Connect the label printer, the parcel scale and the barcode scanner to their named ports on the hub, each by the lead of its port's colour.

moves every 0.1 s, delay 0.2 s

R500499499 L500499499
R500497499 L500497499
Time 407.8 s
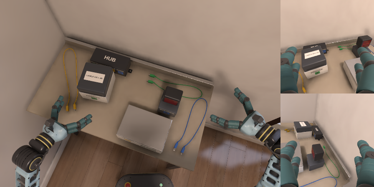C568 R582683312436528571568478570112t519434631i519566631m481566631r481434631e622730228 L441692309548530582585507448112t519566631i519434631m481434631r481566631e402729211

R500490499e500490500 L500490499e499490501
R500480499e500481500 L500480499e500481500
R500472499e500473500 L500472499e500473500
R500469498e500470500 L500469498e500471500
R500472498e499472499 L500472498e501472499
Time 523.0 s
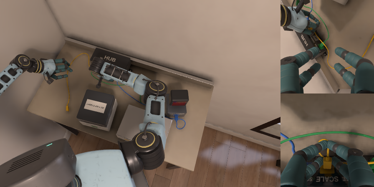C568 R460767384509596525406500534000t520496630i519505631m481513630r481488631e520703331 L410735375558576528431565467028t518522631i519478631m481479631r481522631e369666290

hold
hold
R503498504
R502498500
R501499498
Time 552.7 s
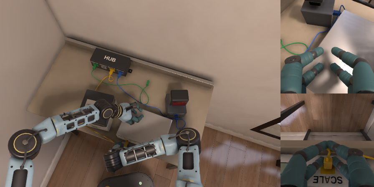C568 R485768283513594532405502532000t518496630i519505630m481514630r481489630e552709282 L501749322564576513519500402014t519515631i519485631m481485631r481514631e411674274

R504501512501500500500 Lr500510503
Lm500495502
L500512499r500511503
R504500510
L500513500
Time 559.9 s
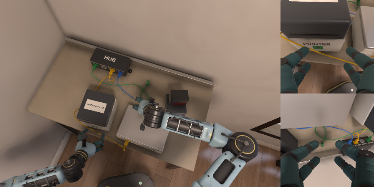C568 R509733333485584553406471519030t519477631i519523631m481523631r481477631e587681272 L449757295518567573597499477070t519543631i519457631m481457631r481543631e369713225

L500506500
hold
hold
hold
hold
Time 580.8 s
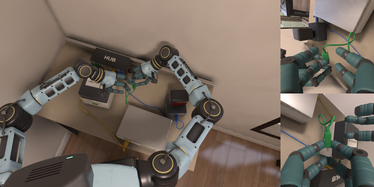C568 R497732360431567473429429505005t519490630i519512631m481505630r481495630e565687304 L487723347570571493428570497032t519524631i519476631m481476631r481524631e394683298

L514510498494495501500
L511510497
L510510497
L507507497
hold
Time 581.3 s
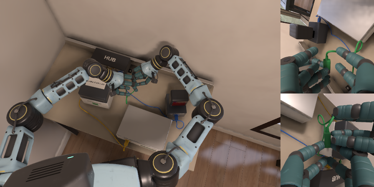C568 R497732360431567473429429505005t518490630i519512631m481505630r481495630e565687304 L494728347569572490427566482033t519524631i519475631m481475631r481525631e402685299

hold
Lt500495500i500505500m500506500r500495500
hold
Lt500495500i500505500r500494500
Lt500494500i500505500m500506500r500494500
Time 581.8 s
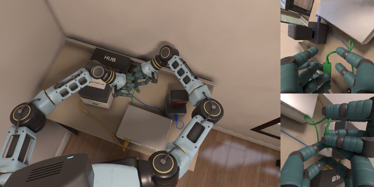C568 R497732360431567473429429505005t518490630i519512631m481505630r481495630e565687304 L496729347569572490427566482029t519522631i519477631m481478631r481523631e402685299

Lt500494500i500505500m500506500r500494500
Lt500494500i500505500m500506500r500495500
Lt500494500i500505500m500506500r500494500
Lt500494500i500505500m500501500r500494500
Lt500493499i500505500m500500499r500499499
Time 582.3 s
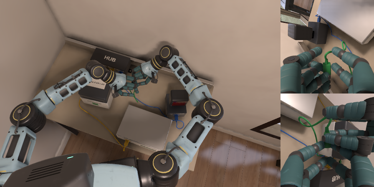C568 R497732360431567473429429505005t518490630i519512631m481505630r481495630e565687304 L496729347569572490427566482015t519515632i519484631m481484632r481515631e402685299

Lt500493499i500505500r500500499
Lt500493499i500505500
Lt500494500i500505500
Lt500493500i500506500
Lt500493499i500506500
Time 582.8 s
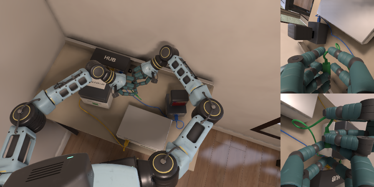C568 R497732360431567473429429505005t518490630i519512631m481505630r481495630e565687304 L496729347569572490427566482002t519508632i519490632m481483631r481515631e402685299

Lt500497498i500508499
Lt500489495i500513494m500511497r500489497
Rt501520489i499466478 Lt500479488i500527484m500525488r500475488
Ri499466478 Lt500476487i500529481m500528486r500472485
Ri499466478
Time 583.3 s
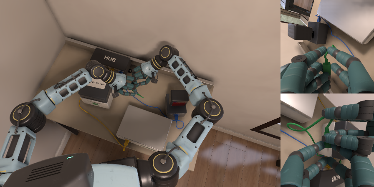C568 R497732360431567473429429505005t518490630i519512631m481505630r481495630e565687304 L496729347569572490427566482000t518506633i519492633m481485631r481514631e402685299

Ri499466478
Ri498466478
Ri498466478
Ri498466478
Ri498466478
Ri498466478
Ri498466478
Ri498466478
Ri498466478
Ri498466478
Ri498466478
Ri498466478
Ri498466478
Ri498466478
Ri498466478
Ri498466478
Ri498466478 Lt500479488r500474486
Ri498466478 Lt500487492i500520488m500519491r500482491
Ri498466478 Lt500504497i500502496m500505497r500496497
Ri498466478 Lt500515499i500489499m500495500r500507500
Ri498466478 Lt500517500i500486500m500493501r500508501
Ri498466478 Lt500515501i500486501m500493501r500509501
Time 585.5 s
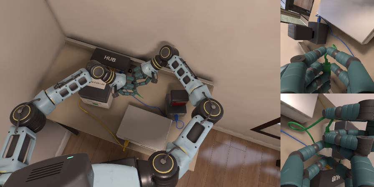C568 R497732360431567473429429505005t519490630i519512631m481505630r481495630e565687304 L496729347569572490427566482000t519507631i519492631m481485631r481514631e402685299

Ri499466478 Lt500506500i500493500r500505500
Ri499466478 Lt500501500i500498500m500496500r500502500
Ri499466478 L499499499499501500500t500498500
Ri499466478 L498499500497503499500r500499500
Ri499466477 L498499500495505498500
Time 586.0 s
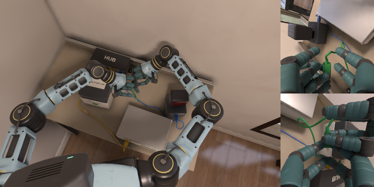C568 R497732360431567473429429505005t519490630i519512631m481505630r481495630e565687304 L496729347569572490427566482028t518523631i519479631m481477631r481522631e403685299

Ri499466478 L499499500495504498500m500501500
Ri499466478 L499499500
Rt500520490i499466478 L499499499
Ri499466478 Lt500495500i500505500m500505500r500495500
Ri499466478 Lm500505500
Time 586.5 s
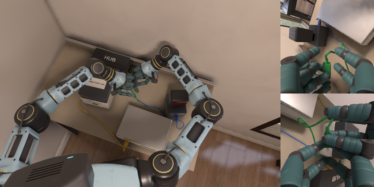C568 R497732360431567473429429506005t519490630i519512631m481505630r481495630e565687305 L496729347569570483428567482026t518521631i519479631m481477631r481521631e406686299

Ri499466478 Lt500494500i500505500m500505500r500495500
Ri499466477 Lt500494500i500505500m500506500r500495500
Ri499466477 Lt500495500i500505500m500506500r500495500
Ri499466477 Lt500494500i500505500m500506500r500499500
Ri499466477 Lt500494500i500505500m500506500
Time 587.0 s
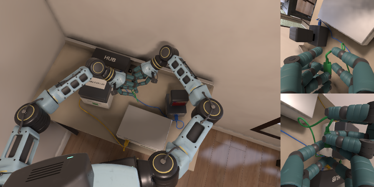C568 R497732360431567473429430506005t519490630i519511631m481505630r481495630e565687305 L496729347569570483428567482011t518513631i519486631m481482632r481516632e406686299

Ri499466477 Lt500494500i500505500m500507500
Ri499466477 Lt500494499i500505500m500507499r500500499
Ri499466477 Lt500493499i500506500m500507499
Ri499466477 Lt500493499i500506499m500503499
Ri499466477 Lt500498499i500507499
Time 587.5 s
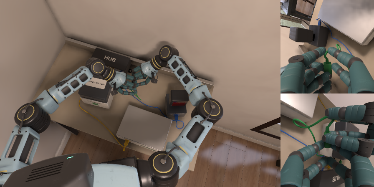C568 R497733360431567473429430505005t519490631i519511631m481505630r481495630e565687305 L496729347569570483428567483001t519508632i519491632m481485632r481517631e406686299

Ri499466477 Lt500483491i500523488m500524489r500478491
Ri499466477 Lt500471480i500540469m500542471r500460474
Ri499466477 Lt500462469i500547451m500550454r500451457
Ri499466477 Lt501464470
Rt500521489i499466477 Li500545453r500452458
